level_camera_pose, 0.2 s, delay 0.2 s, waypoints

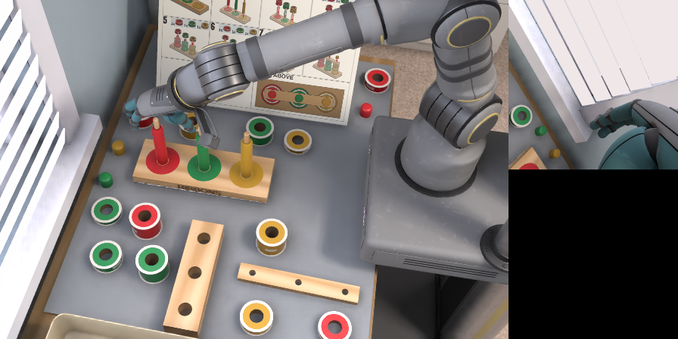R -131 803 631, 4 96 28, -99 0 15, 78, tips 13 -6 104, 20 85 106, 5 85 105. Base. Camera 1848, 1 83 56, 100 -2 0
R467701408504596528401500515078t500500500i500500500m500500500 B500500500

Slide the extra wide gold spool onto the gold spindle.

R482719395501599489400500495078m500499500
